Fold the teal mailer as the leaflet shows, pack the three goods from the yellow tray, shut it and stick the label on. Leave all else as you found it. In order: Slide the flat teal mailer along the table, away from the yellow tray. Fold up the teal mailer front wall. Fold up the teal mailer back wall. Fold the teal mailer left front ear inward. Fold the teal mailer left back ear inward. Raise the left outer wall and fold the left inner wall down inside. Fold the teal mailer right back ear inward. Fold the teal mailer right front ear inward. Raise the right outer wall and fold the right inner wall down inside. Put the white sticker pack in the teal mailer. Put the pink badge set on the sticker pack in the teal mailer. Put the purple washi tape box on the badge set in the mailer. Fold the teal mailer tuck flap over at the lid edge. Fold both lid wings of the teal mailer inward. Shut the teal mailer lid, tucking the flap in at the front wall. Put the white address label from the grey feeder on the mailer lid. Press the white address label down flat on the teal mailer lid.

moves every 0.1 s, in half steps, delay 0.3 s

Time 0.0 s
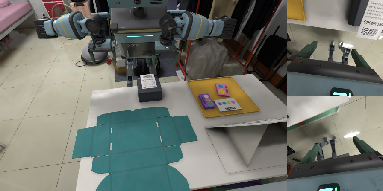C546 R441620435500600500400500497110e367578453 L526622429500600499400500496110e601580445

hold
R500494500e502518491 L500494500e499510494
R502478501e507538478 L500478500e496518489
R500464500e516542469 L500462500e490516487
R500460500e519536475 L500460500e487510490
R499462502e520524480 L500462500498500499500e488502493
R500458500e522516481 L500458500e486494495
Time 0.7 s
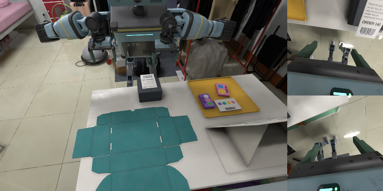C546 R441616435500600500400500496110e368582451 L526618429500600499400500496110e600582444

R500464500e518502489 L500464500500500500500e488498496
R501480498e506488499 L500478500e490506497
L498494499e492512497
hold
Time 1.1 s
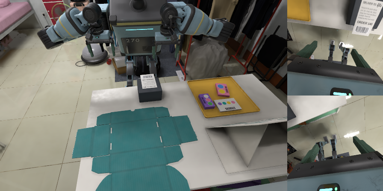C546 R441607436500600500400500496110e372587446 L526609429500600499400500496110e598582442

hold
hold
hold
B501499500
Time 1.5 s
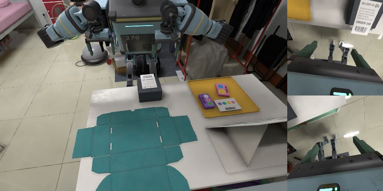C546 R441606435499600500400499496110e373586446 L526608429500600499400500496110e596584442

B503496501
B506491502
B509486504
B513481505
B516477506
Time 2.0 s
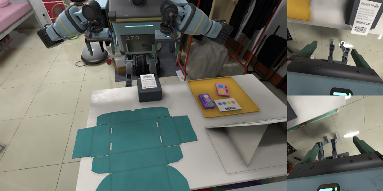C546 R440606435499600500400499496110e372586446 L526607428500600499400500496110e595583441

B519473507
B521470507
B523467508
B524465509
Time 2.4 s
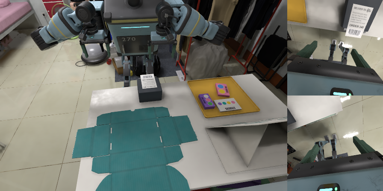C546 R434606429499600500400499495110e366586439 L520607423500600499400500495110e589583437

B525464509
B525464509
B525464509
B525464509
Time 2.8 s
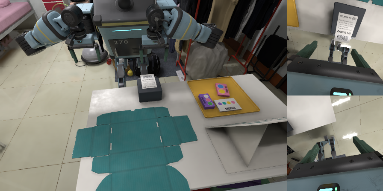C546 R423606417499600500400499492110e355586425 L509607414500600499400500493110e578583429

B524465509
B523468508
B521470508
B518474507
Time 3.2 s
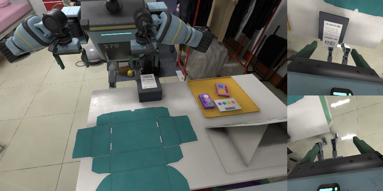C546 R411606404499600500401499490110e342586410 L496607403500600499401500490110e565583420

L502500501 B515478506
B512482504
B509486503
B506491502
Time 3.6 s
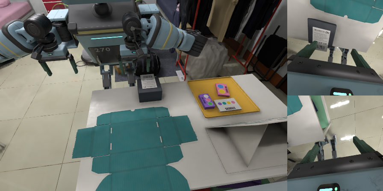C546 R401606392500600500401500487110e332586397 L487607393500600499401500487110e555583412

hold
hold
hold
hold
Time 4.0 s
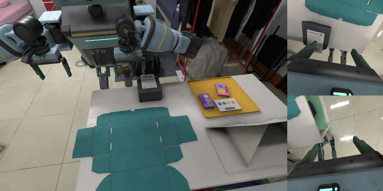C546 R396606386500600500401500486110e327586391 L482607389500600499401500486110e550583409

hold
hold
hold
hold
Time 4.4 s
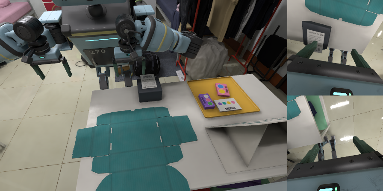C546 R396606387499600500401499486110e327586391 L482607389500600499401500486110e550583409

R502500501
R503502502502502497500
R509504504506502495500
R516504509509504492500
R520506513513506490500
R525506517517508488500e500508500
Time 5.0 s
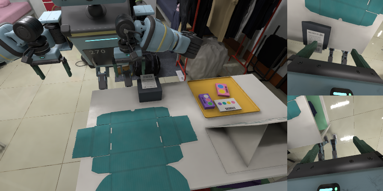C546 R397606387500600500401500487110e327586391 L482607389500600499401500486110e550583409

R531506519519510485500e499504502
R536504522522514481500e495508504
R539500525529516479500e498514503
R543496525533518477500e498516503
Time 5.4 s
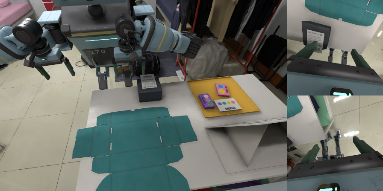C546 R401607390508599510401509491110e328588391 L482607389500600499401500486110e550583409

R549492525535520477500e499516502
R552486524540524477500e499518502
R556478522544528475500e498520503
R557470518548530473500e495522506
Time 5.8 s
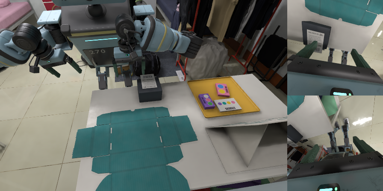C546 R409607395525593527403524506110e327590391 L482607389500600499401500486110e550583409

R558462509555534474500e495524506
R557456498559536475500e498524506
R558450486563538477500e498526506
R555442471565540477500e498524506
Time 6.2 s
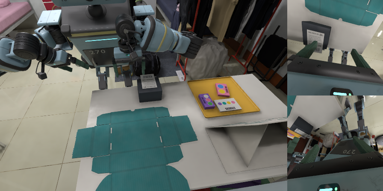C546 R421602400548574548413534535110e327594392 L482607389500600499401500486110e550583409

R551438456570542478500e498524506
R548434436573544480500e502522504
R546430419573544480500e508518499
R543430404574542478500e511514496
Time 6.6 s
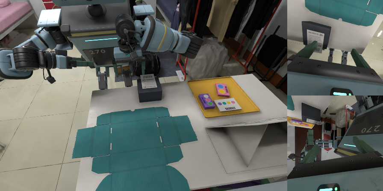C546 R434591397573538557433522571110e327599393 L482607389500600499401500486110e550583409

R537430388574542478500e514508491
R532432379571542479500e520502487
R525438371571540479500e525498484
R518448363574538478500e526494482
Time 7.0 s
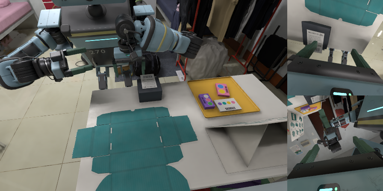C546 R444576380592498540460483590110e329603392 L482607389500600499401500486110e550584409

R512462358576538480500e529494482
R504476360576538480500e529494482
R499486366574538478500
R494498372574536478500
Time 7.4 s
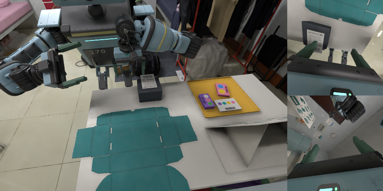C546 R450563352596471502480439577110e334602389 L482607389500600499401500486110e550583409

R490504387573534477500
R489508402571532476500
R491512416568530474500
R492516428566528472500
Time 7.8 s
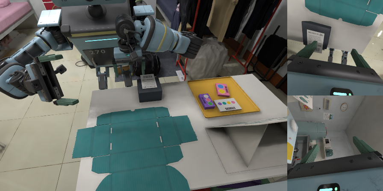C546 R450559322586468459483408536110e340600385 L482607389500600499401500486110e550584409

R493526440566528472500e542488484
R494534448566528472500e541484486
R495548456568528474500e544484485
R495564466570530478500e542482487
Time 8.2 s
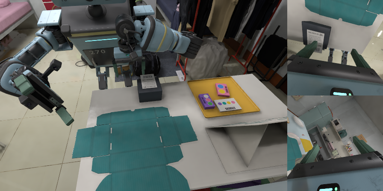C546 R448563303569484429468406490110e349598381 L482607389500600499401500486110e550584409

R495576474570532480500e540480490
R493582482569532482500e543478490
R492586494568534484500e542478491
R490584507565536487500e540476493
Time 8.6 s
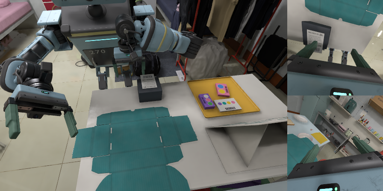C546 R447574293552514416446429455110e358595378 L482607389500600499401500486110e550584409

R489582517563538490500e542476494
R488574526560538493500e541474496
R489568532556536495500e541474496
R489554534550534498500e536478499
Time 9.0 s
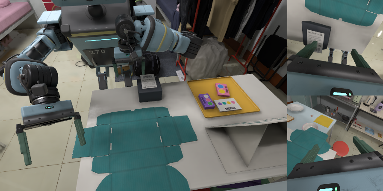C546 R445592291535551422425465444110e367590376 L482607389500600499401500486110e550583409

R487546533543532500500e533478500
R490536530536530499500e530480500
R491528526530528500500e529486502
R490522523524522501500e523486500
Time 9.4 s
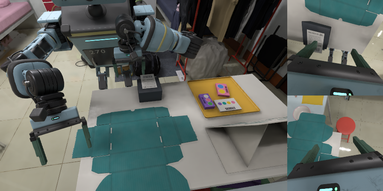C546 R443607297519580442410490457110e375586376 L482607389500600499401500486110e550584409

R493518520522518501500e518488503
R494512515517516501500e520488500
R496508512512514501500e517494501
R494508511509512502500e510496500
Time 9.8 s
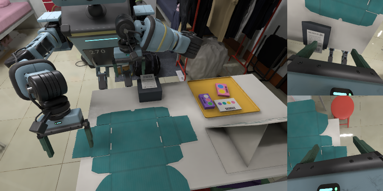C546 R441614303509591460403498475110e380582376 L482607389500600499401500486110e550584409

R497506508507508500500e507496500
R499502504
hold
R500500500
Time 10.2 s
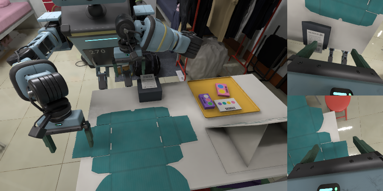C546 R439616306504595469401500485110e383580376 L482607389500600499401500486110e550583409

hold
hold
L525504471497500500488e519478517
L549508442493500500472e537458533
Re500504500 L566510422491500498500e543446543
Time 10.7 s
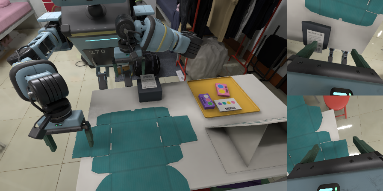C546 R439616306504595470401500487110e384580376 L482607389500600499401500486110e550583409

L574512413488500499478e536460535
L581512403486500499500e527486528
L586514397486500499477e517504518
L589516392487500498500e508510506
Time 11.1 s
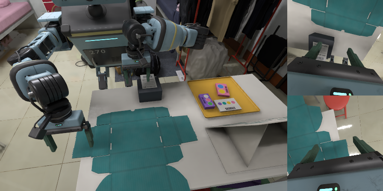C546 R439616306504595470401500487110e384581376 L493609376501600494401500486075e556576414

L591514391487500498477e502510501
L588514394486500499500
L585514394484500498468
L582516399485502496500
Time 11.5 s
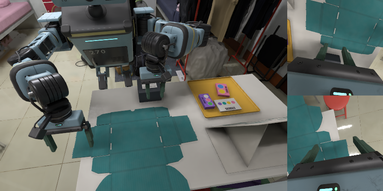C546 R439617306504595470401500487110e384581376 L512612354502599485401500486039e560575418

L576512407487502498500
L562510422488500499500
L549508439491500498500
L530506460494500498500
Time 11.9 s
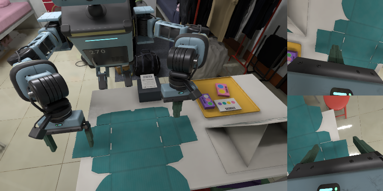C546 R439616306504595470401500487110e384581376 L531615332503597475401500487000e558578416

L514504478
L504502491
hold
hold
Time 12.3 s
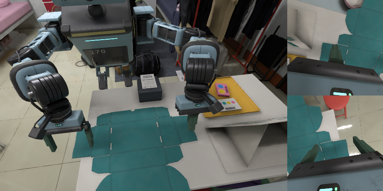C546 R439616306504595470401500487110e384581376 L540616320504596471401500487000e553579411

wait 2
R500518497502500501460 L500518497e502500504
R502536494502500501460 L502534494
R502546491500500500460 L502544491
R502546491500500500460 L500546493
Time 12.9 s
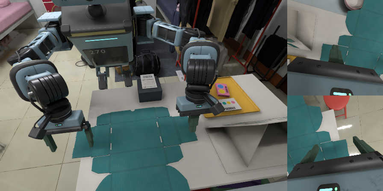C546 R439616306504595470401500487110e384581376 L540616320504595470401500487000e552579410

R499550492500500500460 L502548494
R500550493500500500460 L502550494
R502548494500500500460e503516502 L502548494
R502548494500500500467 L502548494
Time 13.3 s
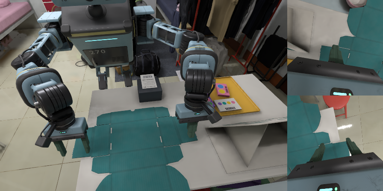C546 R440625305504596471401500487062e385585376 L541625318504595470401500487000e552582410

R501544496 L501544496
R502544497 L500544497
R500536497 L501536498
R500534500 L501532498
